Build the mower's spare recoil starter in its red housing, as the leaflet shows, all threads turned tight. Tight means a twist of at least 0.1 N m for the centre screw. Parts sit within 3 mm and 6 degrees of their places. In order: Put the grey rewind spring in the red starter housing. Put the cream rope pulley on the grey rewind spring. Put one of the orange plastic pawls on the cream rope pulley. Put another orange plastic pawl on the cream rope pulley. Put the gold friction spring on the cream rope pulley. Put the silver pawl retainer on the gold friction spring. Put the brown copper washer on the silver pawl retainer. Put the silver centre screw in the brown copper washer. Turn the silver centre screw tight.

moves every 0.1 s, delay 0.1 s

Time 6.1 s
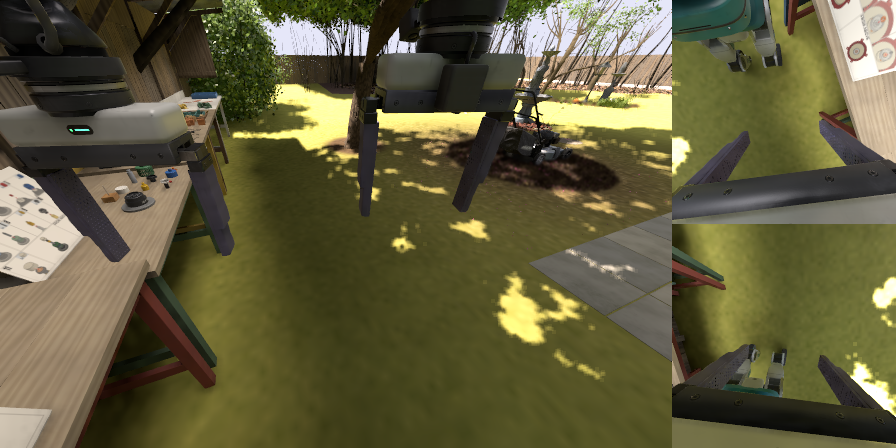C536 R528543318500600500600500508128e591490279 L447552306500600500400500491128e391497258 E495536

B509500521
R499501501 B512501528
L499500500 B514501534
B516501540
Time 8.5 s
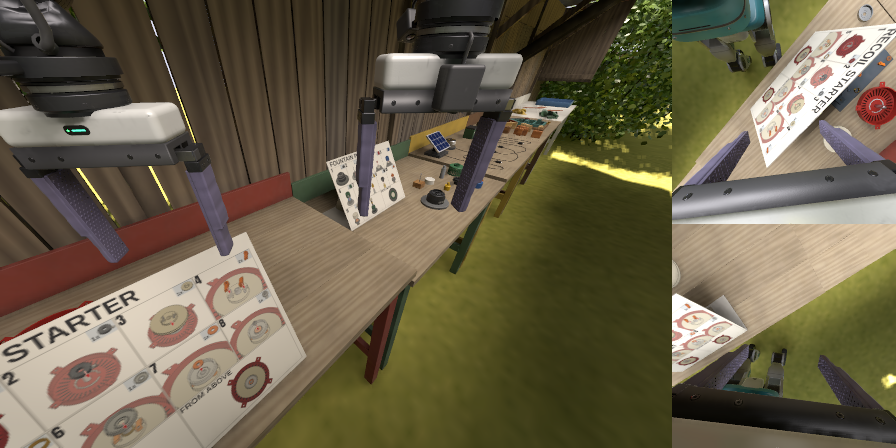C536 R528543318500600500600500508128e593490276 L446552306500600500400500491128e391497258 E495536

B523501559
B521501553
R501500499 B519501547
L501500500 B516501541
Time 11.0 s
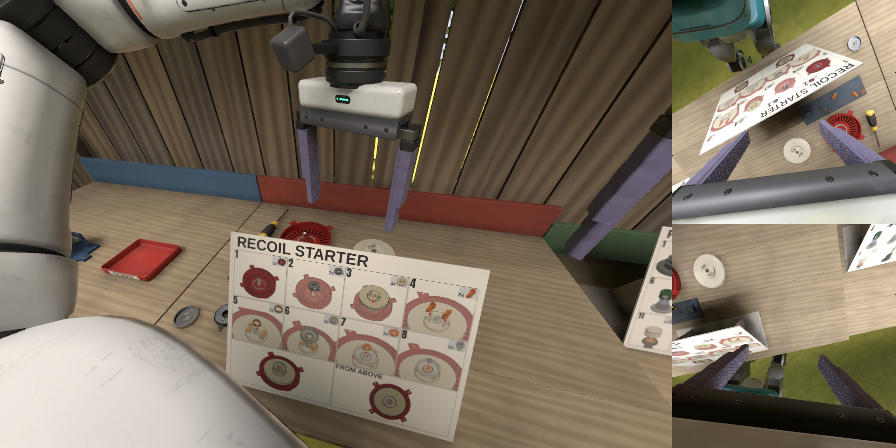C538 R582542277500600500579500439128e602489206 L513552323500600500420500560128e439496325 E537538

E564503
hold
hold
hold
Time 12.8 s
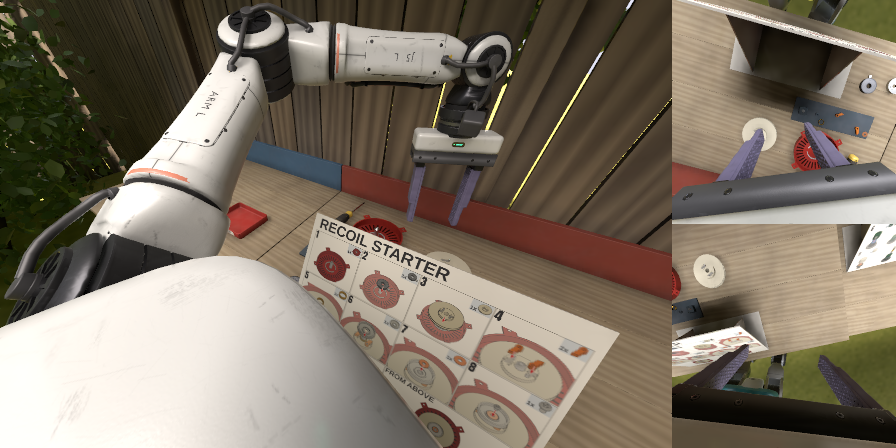C539 R592542252500600500559500419128e592488178 L551575345500600493401501510074e476506343 E554539

L495519530498467502500
L481512525498467502500e485511508
L470506521498467503500e471509508
L463502518498467503500e465509508
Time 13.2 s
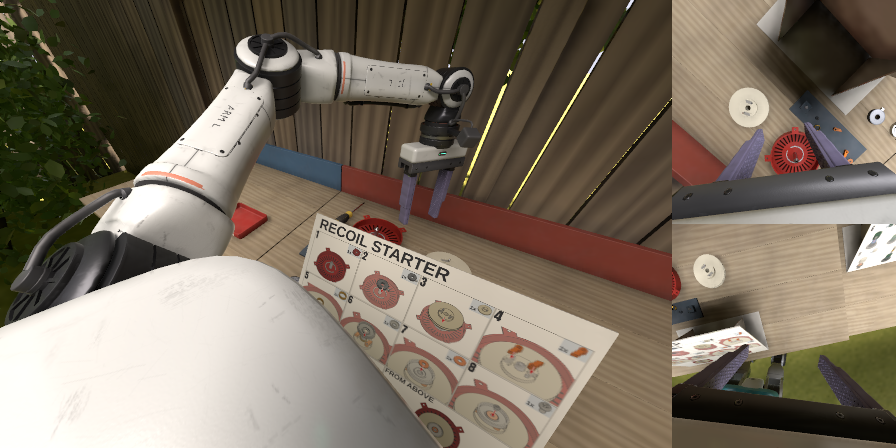C539 R592542252500600500559500419128e591488178 L549584359501599490408497460074e476511346 E554539

L460500517498467504500e463511507
L458499516497467504500
L458500516497467504500
L458500516497467505500e468512501
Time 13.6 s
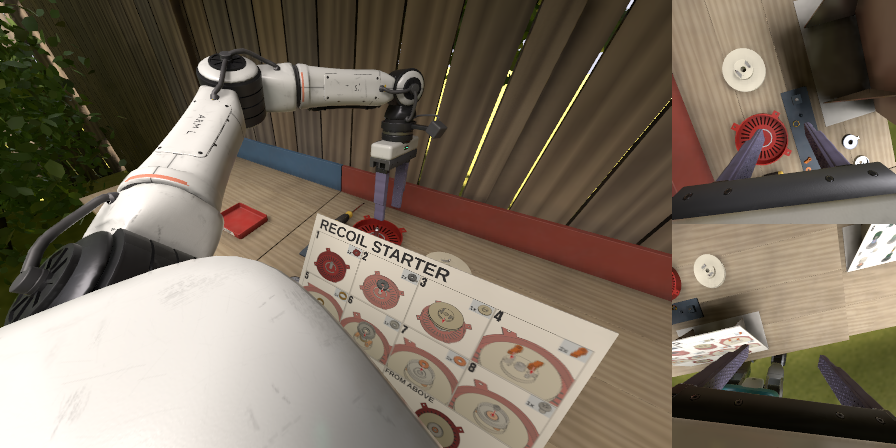C539 R592542252500600500559500419128e592489178 L531584366502599486440490421074e460516349 E554539

L459500516497467506500e471513500
L459500516497467506500
L459500516497468506500
L458500516497468507500
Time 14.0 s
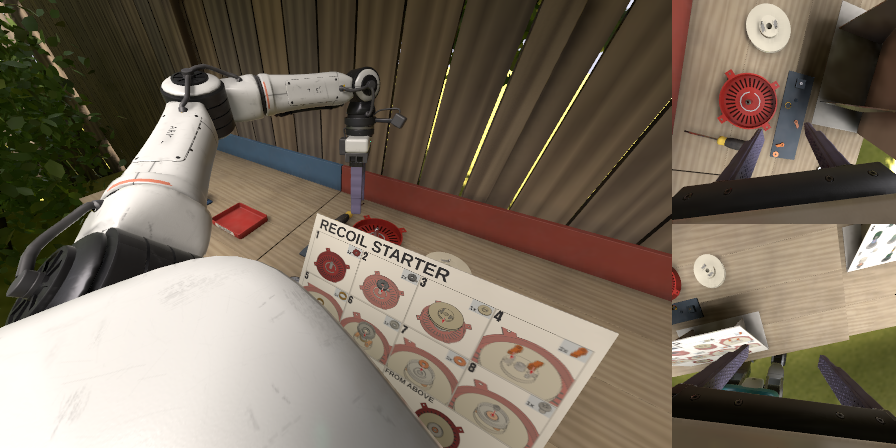C539 R592542252500600500559500419128e592488178 L513584373503598483488483402074e445521348 E554539

L459500514497467507500
L463504507497467507500
L467508497497468507500
L472514483497468508500
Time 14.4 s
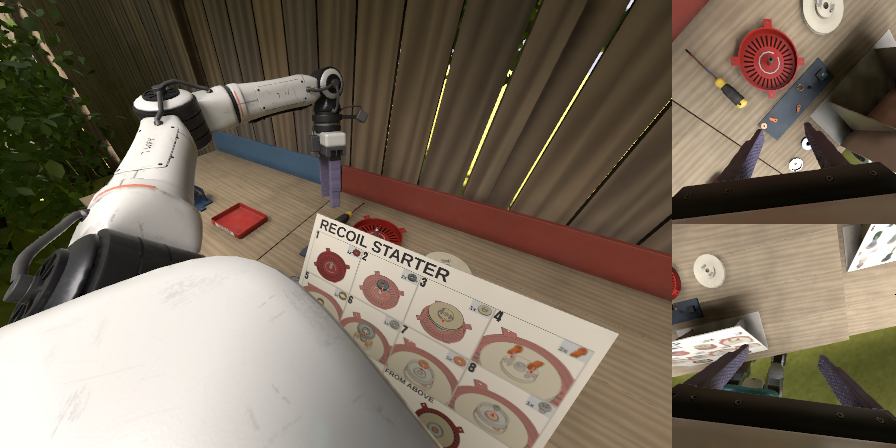C539 R592542252500600500559500419128e592489178 L495585379503598479538480410074e435526346 E554539

L477518472497467508500
L481521464497467508500
L483523460496468508500
L483524458496468508500
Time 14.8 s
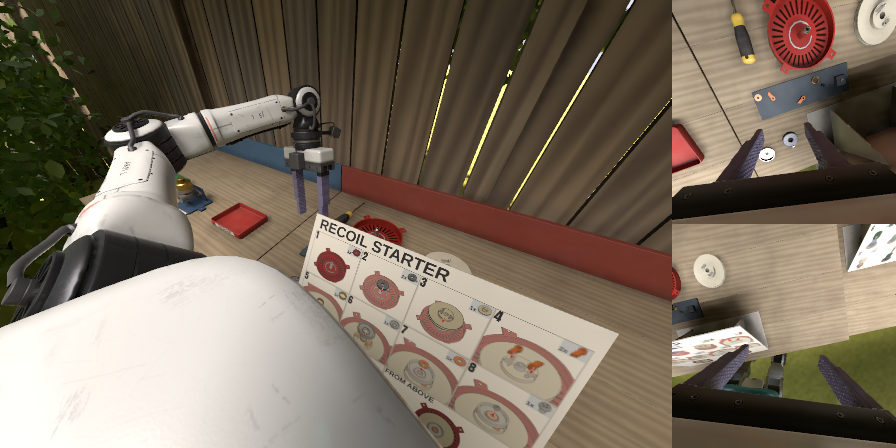C539 R592542252500600500559500419128e592489178 L484593368503597476579483441074e421537341 E554539

L483525458496468509500
L484526460496469509500e477518479
L486527464496472508500e478510479
L489528471497478506500e483507482
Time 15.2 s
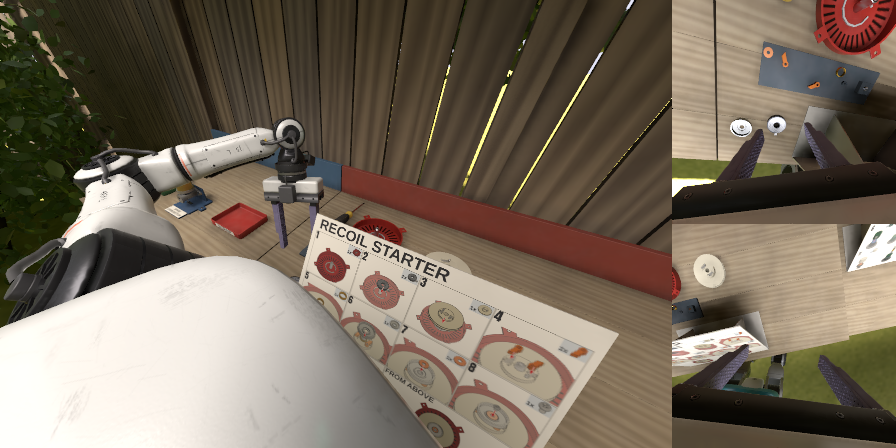C539 R592542252500600500559500419128e592489178 L477604349503596473599493486074e410548332 E554539

L492527480498485504500e489506487
L496521490499492502500e496503494
L498515497499497501500e500501499
L500507499
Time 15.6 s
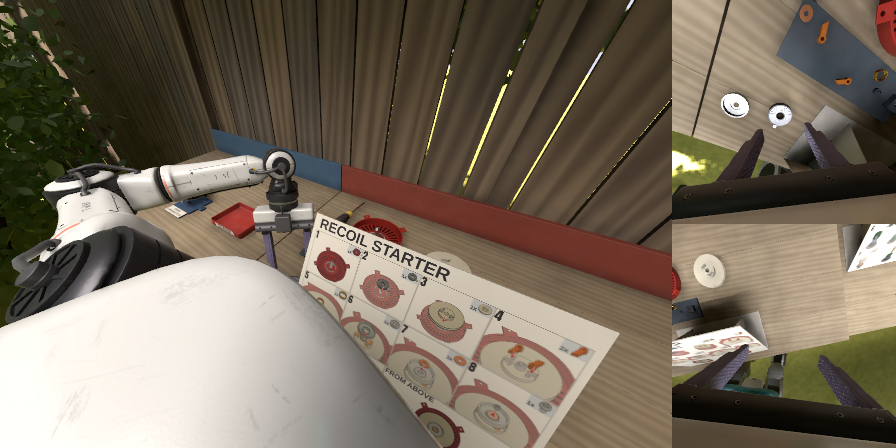C539 R592542252500600500559500419128e592488178 L473615340503596471599500510074e404550325 E554539

L500502500
hold
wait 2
L500503500
L499506500
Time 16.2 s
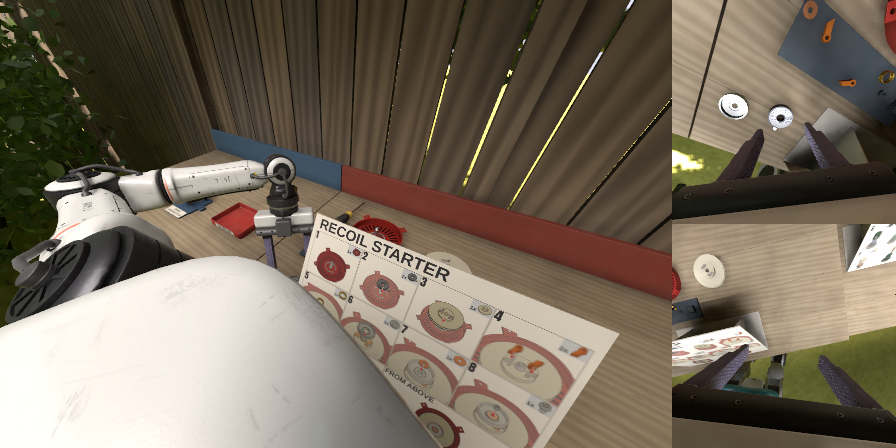C539 R592542252500600500559500419128e592488178 L473617340503595470599500511074e404550325 E554539

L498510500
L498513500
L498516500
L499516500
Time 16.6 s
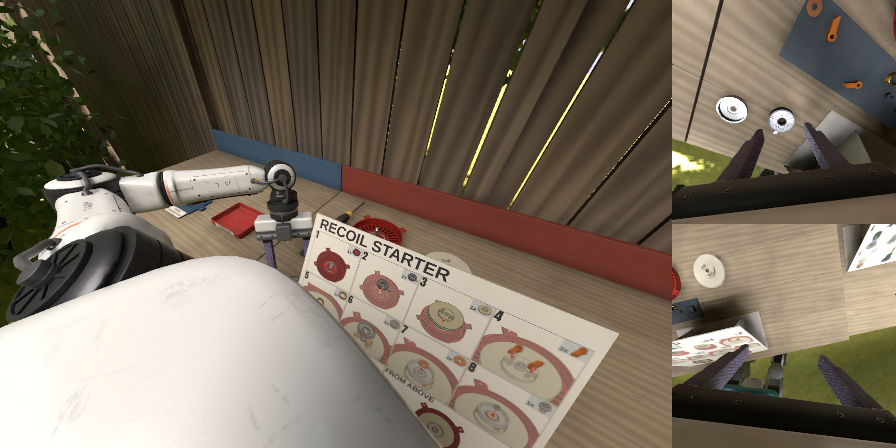C539 R592542252500600500559500419128e592488178 L473621340503595470599500511074e404550325 E554539

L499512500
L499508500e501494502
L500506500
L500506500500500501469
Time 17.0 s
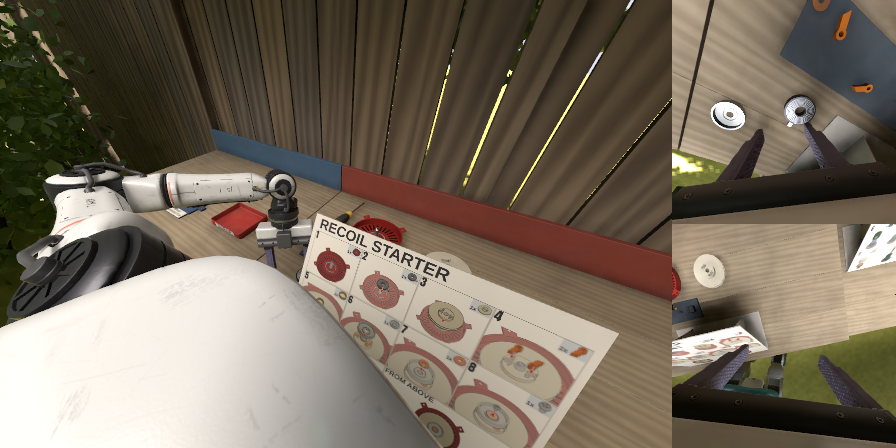C539 R592542252500600500559500419128e592488179 L472626340504595470599499511074e404548326 E554539

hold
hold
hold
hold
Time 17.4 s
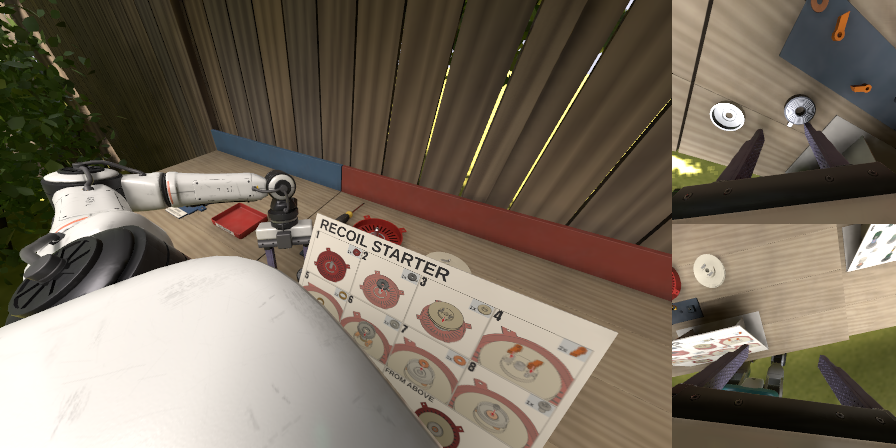C539 R592542252500600500559500419128e592489179 L473626340505596471599498510067e404548326 E554539

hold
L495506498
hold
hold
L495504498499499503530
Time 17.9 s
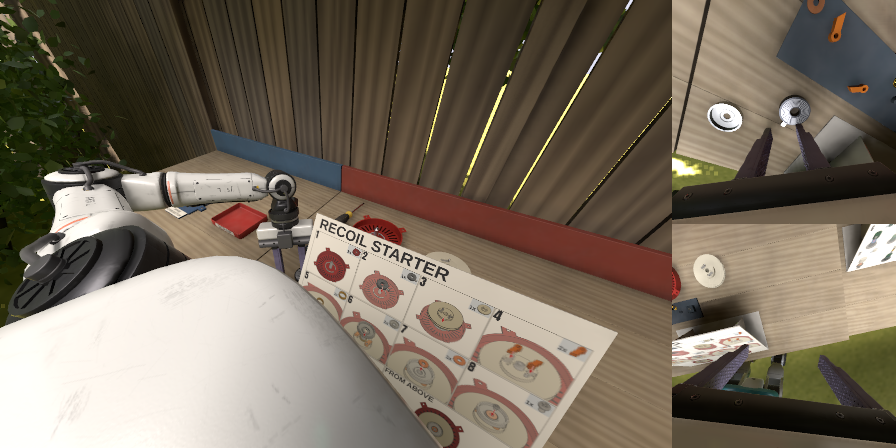C539 R592542252500600500559500419128e592489179 L473626340505596471599498510044e404548326 E554539

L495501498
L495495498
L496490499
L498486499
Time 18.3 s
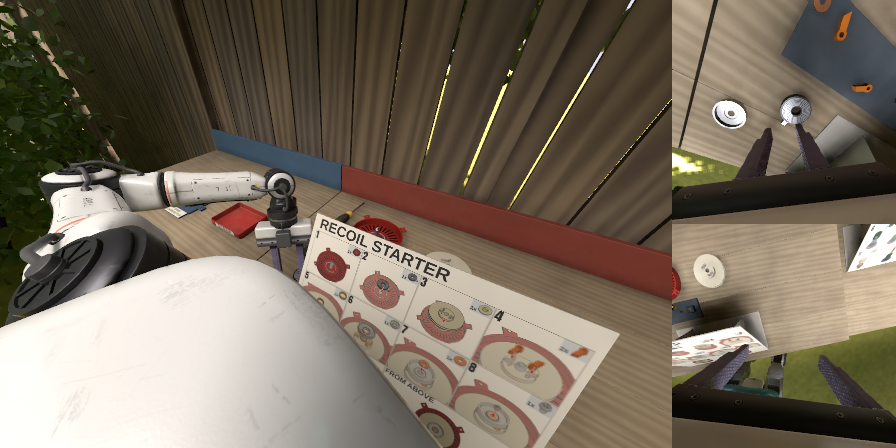C539 R592542252500600500559500419128e592488178 L472625340504596471599500511049e404548325 E554539

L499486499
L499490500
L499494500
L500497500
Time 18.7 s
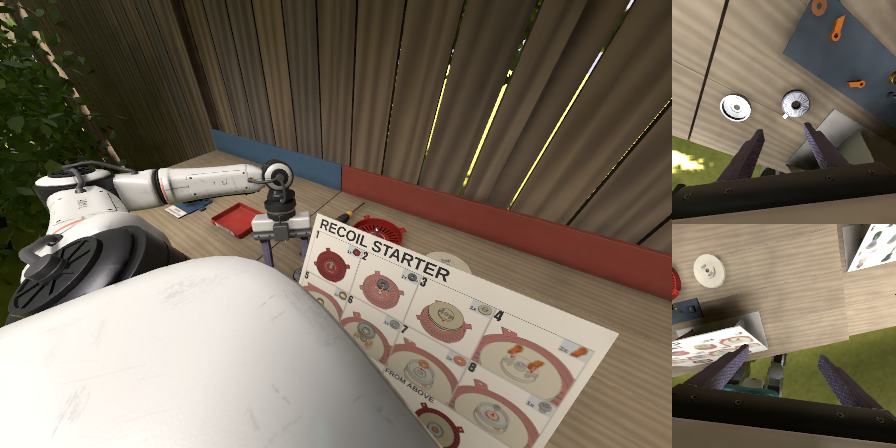C539 R592542252500600500559500419128e592488178 L471620339503595470599500511074e403548325 E554539

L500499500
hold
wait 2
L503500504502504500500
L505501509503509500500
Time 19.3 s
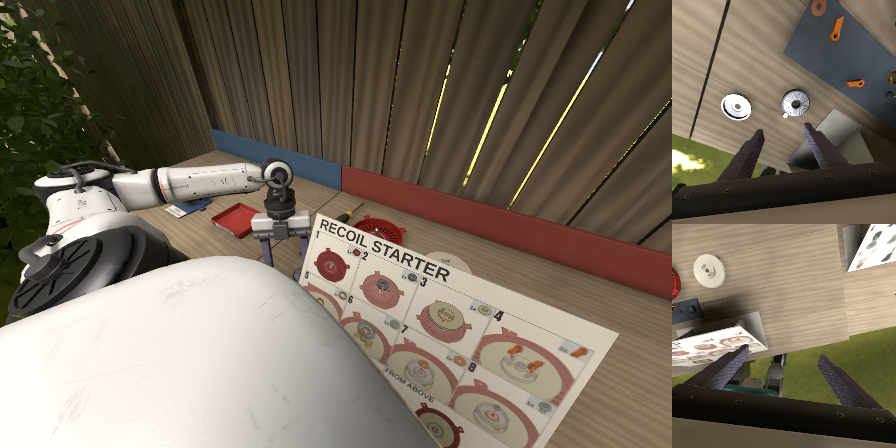C539 R592542252500600500559500419128e592488178 L471619339503595470599500511074e403548324 E554539

L508501514504512500500
L510501516505514501500
L509501514505513501500
L506501510504510501500
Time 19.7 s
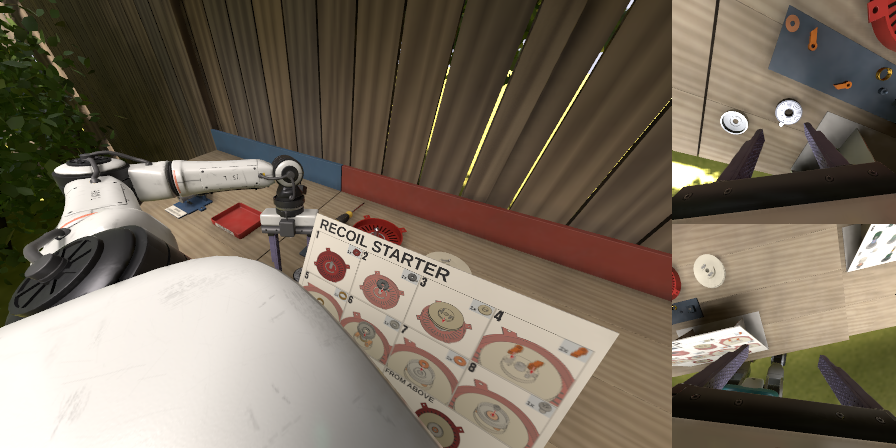C539 R592542252500600500559500419128e592488178 L474619345498597476600501494074e408545330 E554539

L503500505
L501500502500502500500
hold
L500500500500500500500
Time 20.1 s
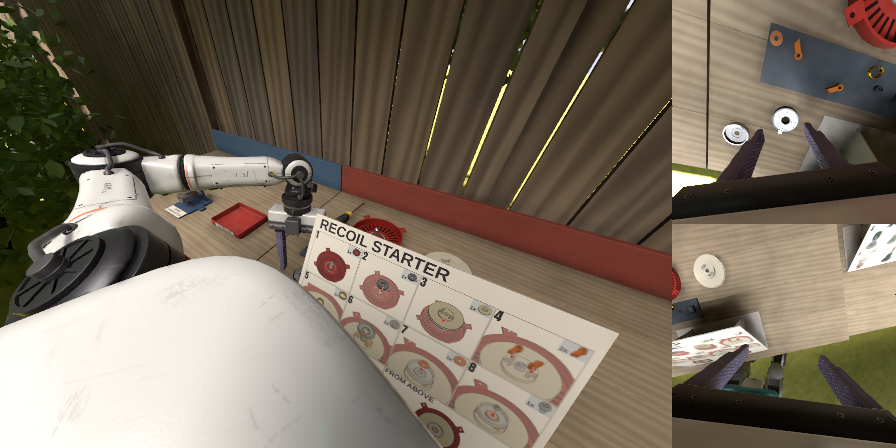C539 R592542252500600500559500419128e592488178 L476620348495598480599502484074e411544333 E554539

hold
hold
L500502500
L501505500
L501508500
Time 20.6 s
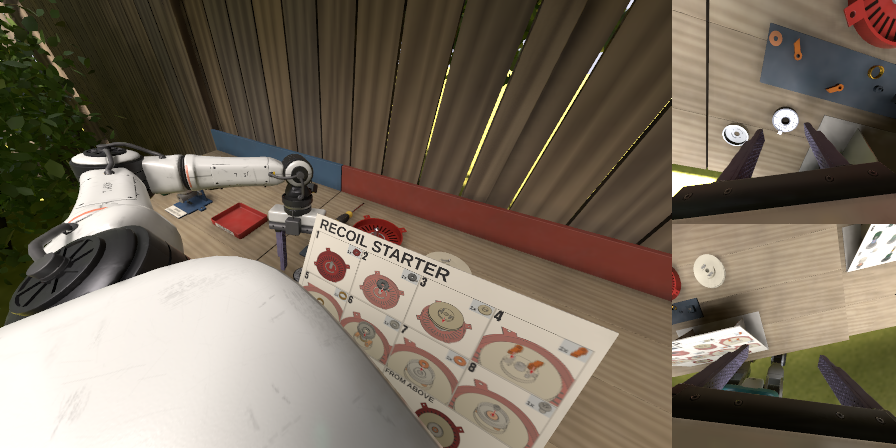C539 R592542252500600500559500419128e592488178 L476620348495598480599502484074e411544333 E554539

L501510501
L501512501
L502512501
L501510500
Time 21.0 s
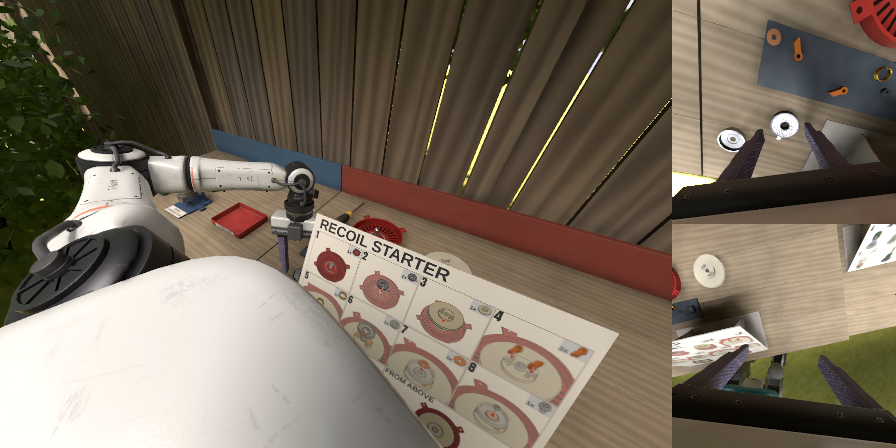C539 R592542252500600500559500419128e592488178 L477625348495598479599502484074e412543334 E554539

L500507500
L500504500
L500502500
L500501500
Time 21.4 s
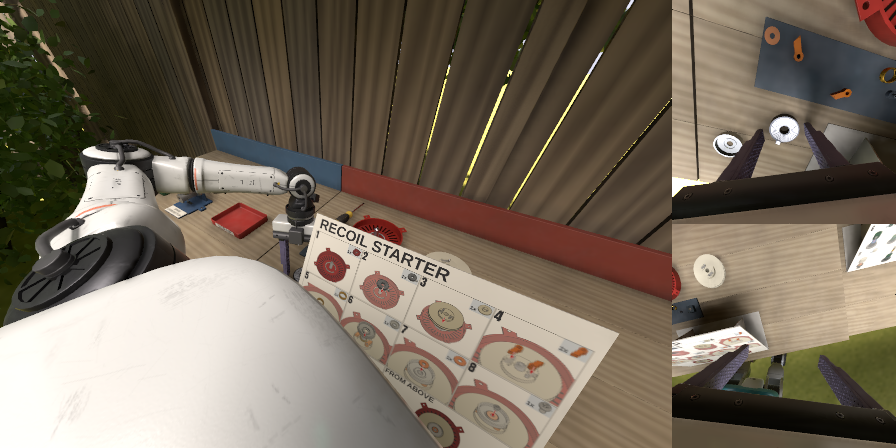C539 R592542252500600500559500419128e592488178 L477628348495598480599502484074e413543335 E554539

hold
L500500500500500500469
hold
hold
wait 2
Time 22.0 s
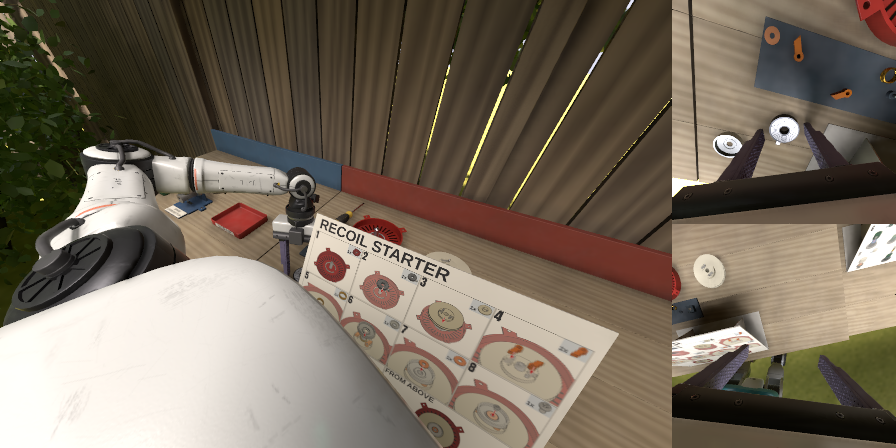C539 R592542252500600500559500419128e592488178 L477628348495598480599502484061e413543335 E554539

hold
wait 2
L500498500
L500495500
L500489500
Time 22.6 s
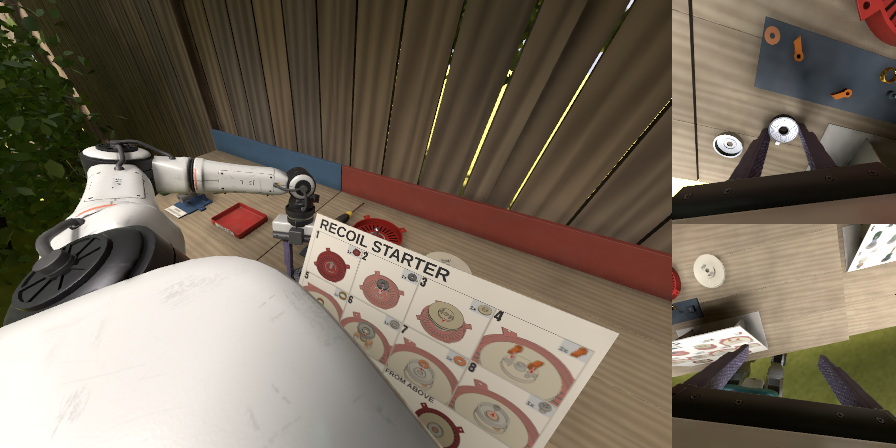C539 R592542252500600500559500419128e592488178 L477627348495598480599502484053e413543335 E554539

L501482500
L502474501500499500500
L504470502501497500500
L510473507501492501500
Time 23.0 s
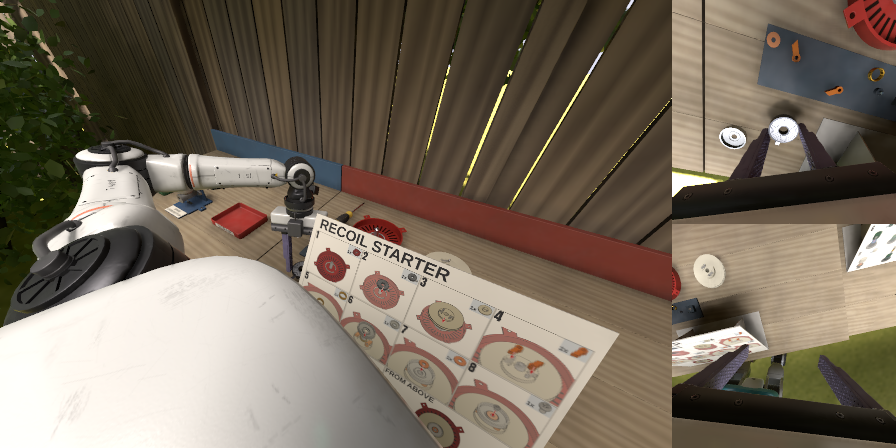C539 R592542252500600500559500419128e592488178 L477620348495598480599502485053e412543334 E554539

L518478512502486501500
L528487518503479501500
L534495524503473501500
L538499526503469501500
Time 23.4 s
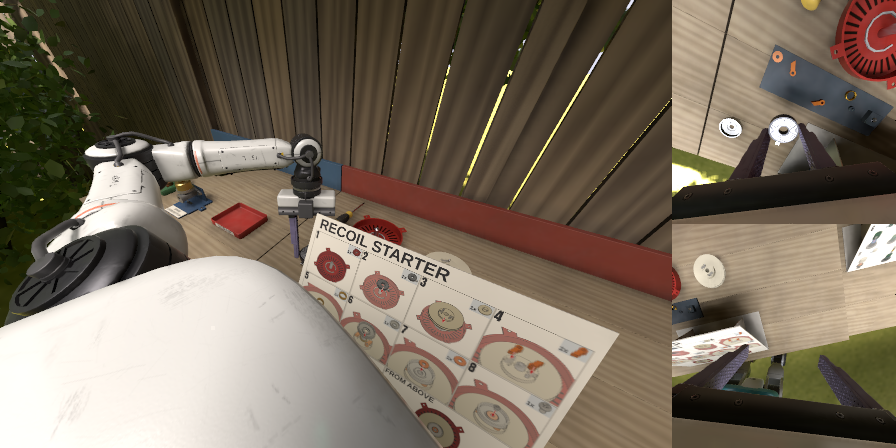C539 R592542252500600500559500419128e592488178 L485610354498598482600503506053e417541338 E554539

L540501528504467500500
L540501528504467500500e531488514
L540501527503467499500e532487513
L540501528502467499500
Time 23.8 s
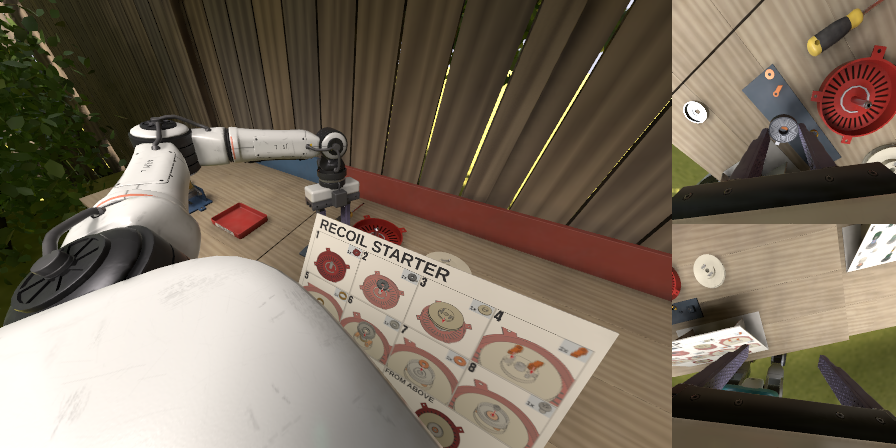C539 R592542252500600500559500419128e592488178 L502611365504599487585504553053e431536346 E554539

L540502528502467498500
L540501528501467498500
L539501527500468497500
L537502525500470497500
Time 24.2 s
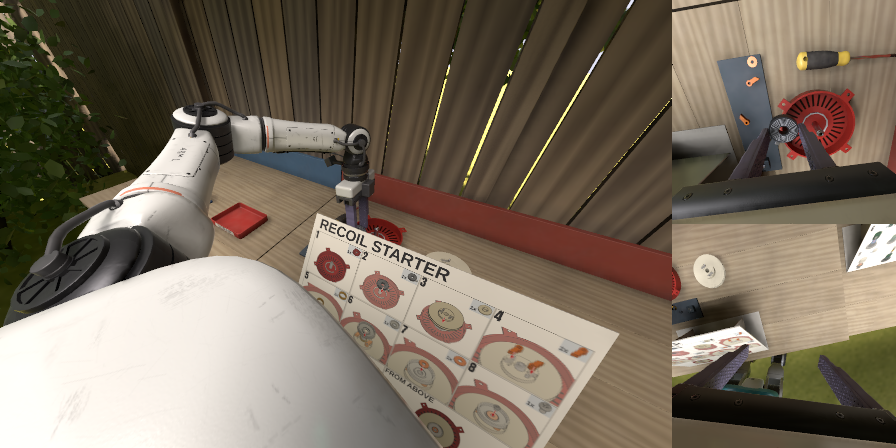C539 R592542252500600500559500419128e592488178 L520611378511599492548501588053e446532350 E554539

L532503522500474497500
L523504517500481498500
L515505511500487498500e516499501
L507505505500493499500
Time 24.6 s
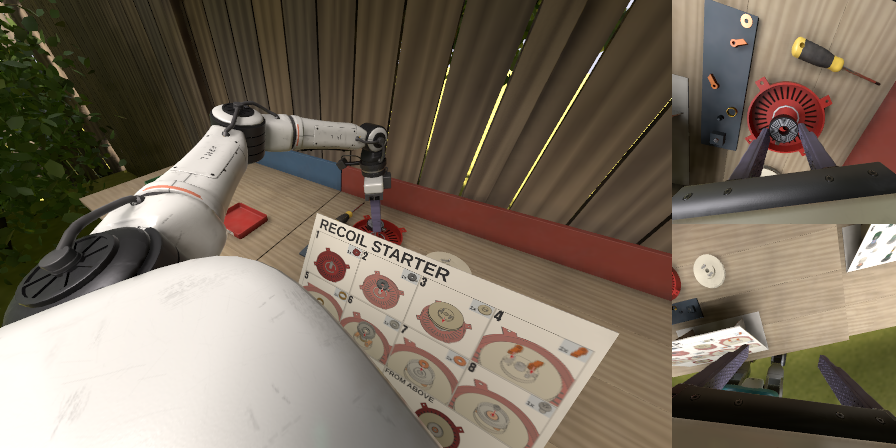C539 R592542252500600500559500419128e592488178 L534612387516599497511501599053e459532352 E554539

L502503502
hold
hold
hold
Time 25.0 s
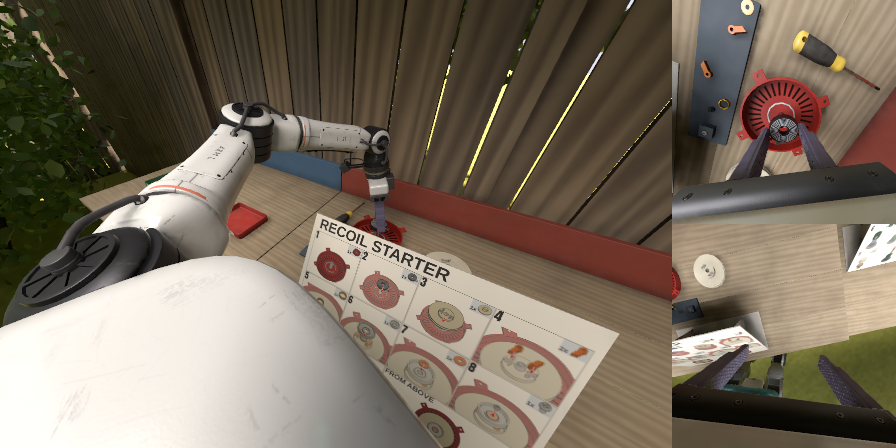C539 R592542252500600500559500419128e592488178 L536614389517598498505501600053e462532352 E554539

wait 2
L499500499
L499500499500500499500
L499500498500500498500
L499500498500501498500
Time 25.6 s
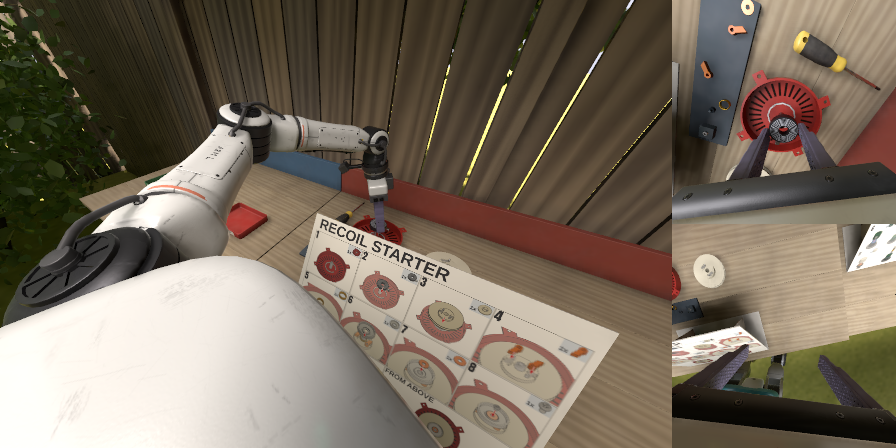C539 R592542252500600500559500419128e592488178 L536614389518598498505501600053e461532352 E554539

L498500498
L498501498499501499500
L499503499
L500505500
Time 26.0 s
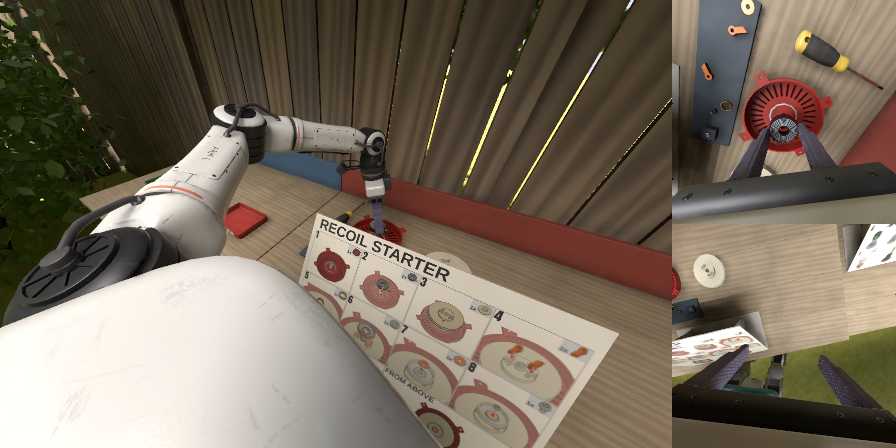C539 R592542252500600500559500419128e592488178 L535614388520598497507502600053e458532352 E554539

L500508500
L500511499
L500514499
L500516500
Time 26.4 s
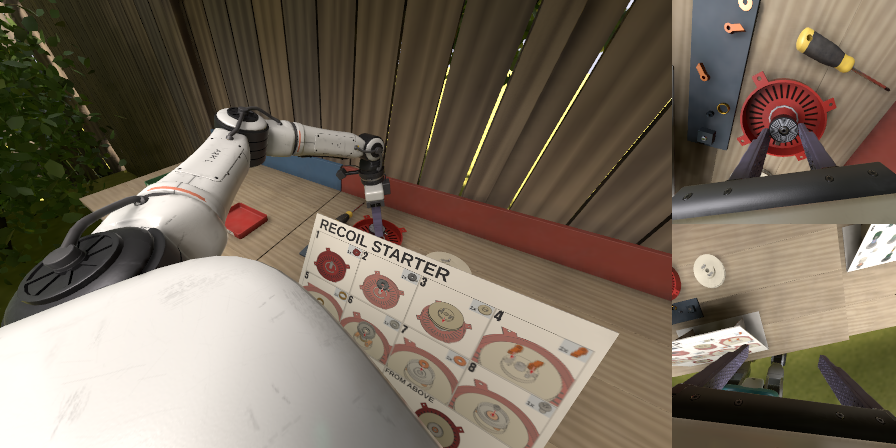C539 R592542252500600500559500419128e592488178 L535619388520598497507502600053e459534352 E554539

L499516500
L499514500
L499510500
L499507500
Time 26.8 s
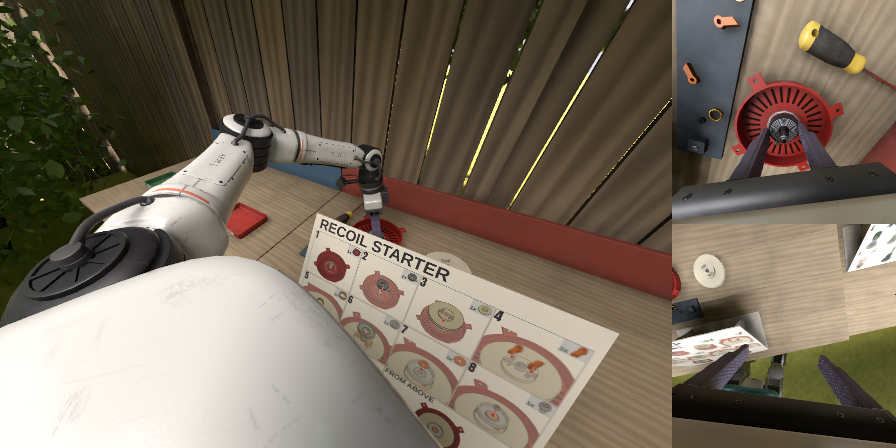C539 R592542252500600500559500419128e592488178 L535625388521598497507502600053e460536352 E554539

L500504500
L500502500
hold
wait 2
L500501500501500500511
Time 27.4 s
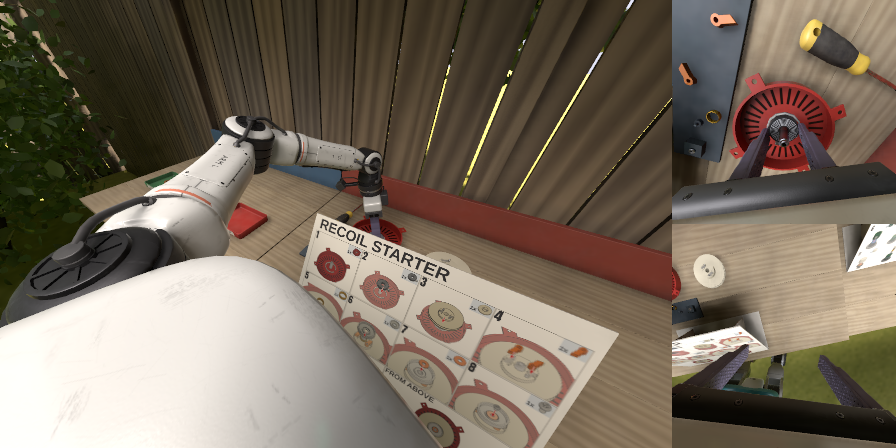C539 R592542252500600500559500419128e592488178 L535627388520598497507502600053e460537352 E554539

hold
hold
hold
hold
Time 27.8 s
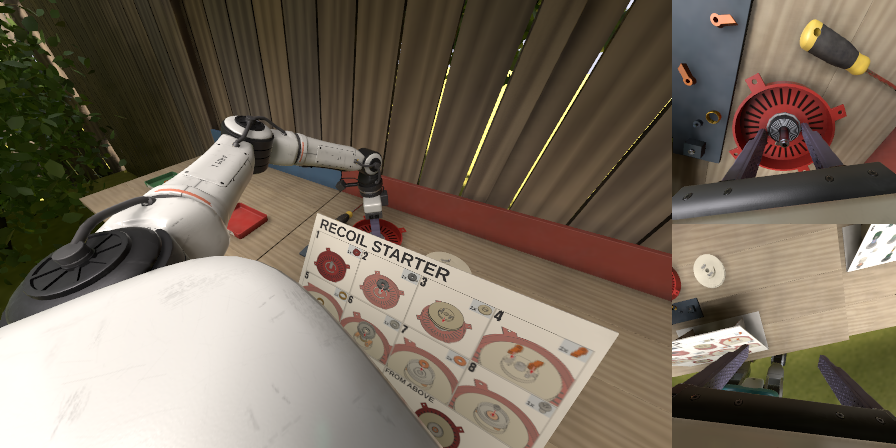C539 R592542252500600500559500419128e592488178 L535627388520598498507501600064e460537352 E554539

hold
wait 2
L500498500
L500495500
L500489500
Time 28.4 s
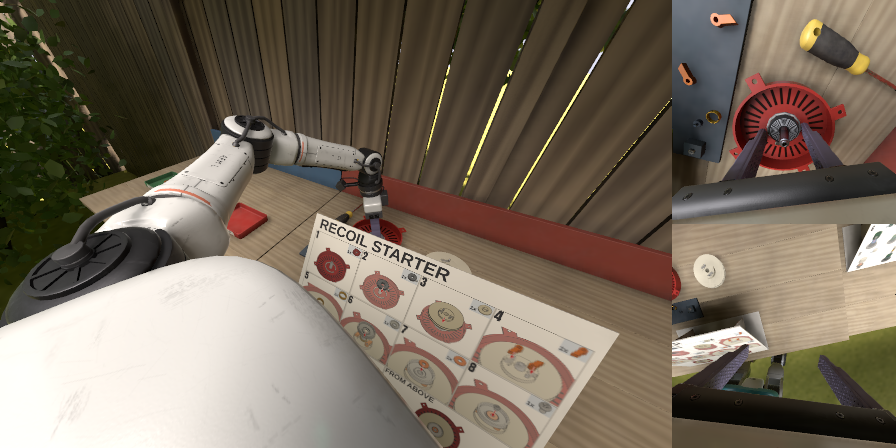C539 R592542252500600500559500419128e592488178 L535626388520598498507501600064e460537352 E554539

L500482500
L501474500
L503469499500501500514
L508472495501505501500
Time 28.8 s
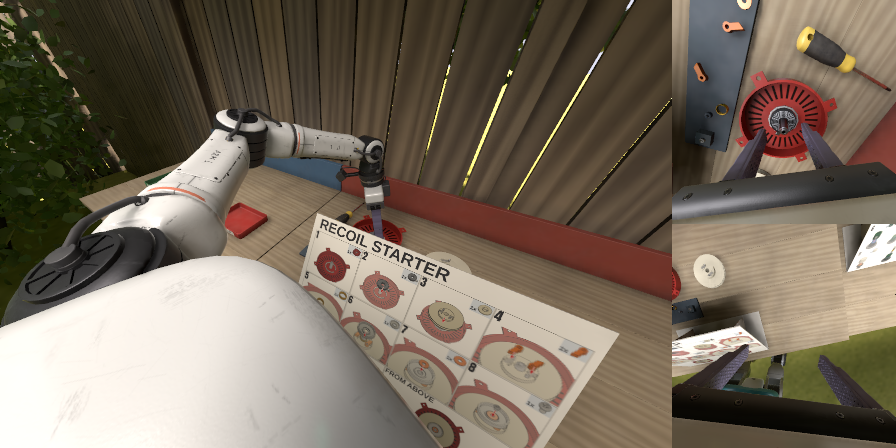C539 R592542252500600500559500419128e592488178 L535617388521598498507501600064e458534352 E554539

L515478489502510502500
L525487481503517504500
L533495475504522505500e535493498
L538502472504525505500e541493495
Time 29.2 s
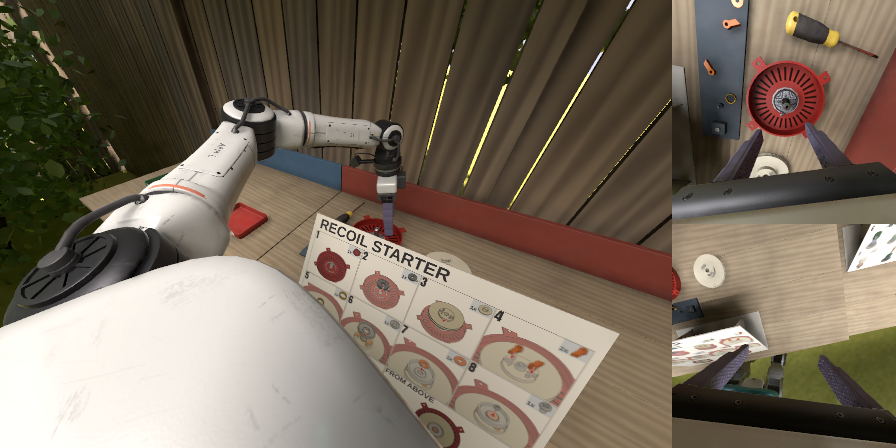C539 R592542252500600500559500419128e592488178 L544609381516599498526498596078e463531352 E554539

L540505470504527505500
L541506469503528506500
L541507469503529506500
L540508469502528505500
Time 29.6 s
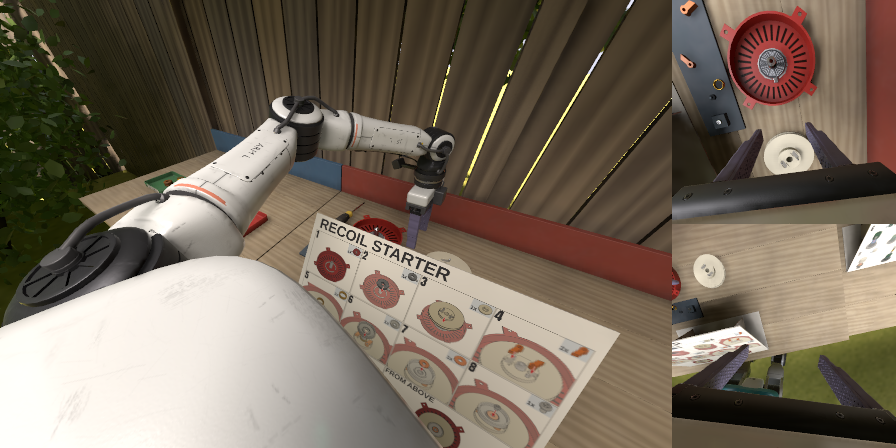C539 R592541252500600500559500419128e592488178 L562611368506600498564497577078e484529348 E554539

L537509472502525505500
L530512477501520504500
L522514483500515503500
L512513491500509501500
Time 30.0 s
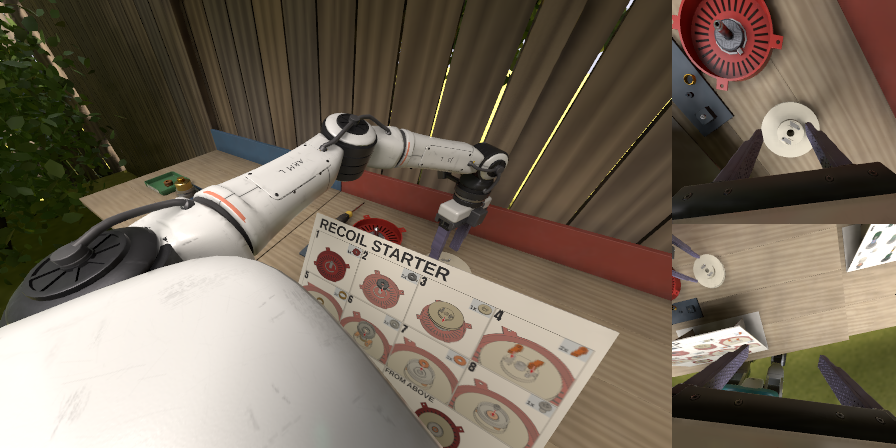C539 R592541252500600500559500419128e591488179 L576615357498600499587502550078e504533339 E554539

L505511497501504500500
L501506500
L501502500
hold
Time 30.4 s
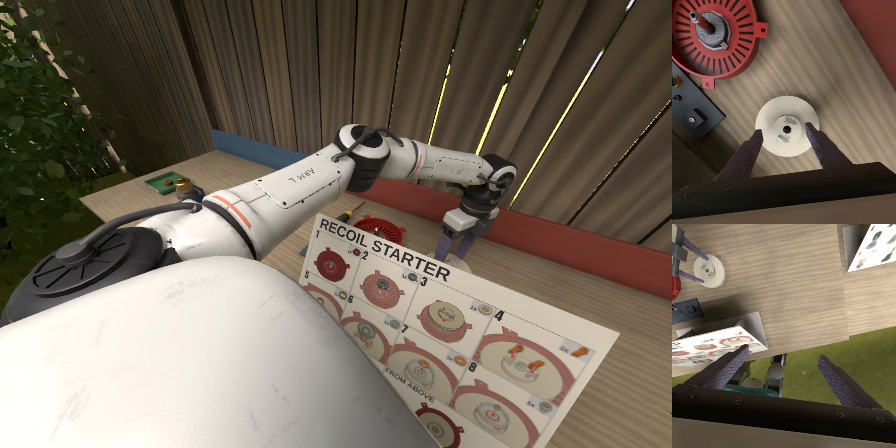C539 R592541252500600500559500419128e592488178 L579619355498600500590502544078e509537336 E554539

L500500500
hold
hold
hold
L501502500
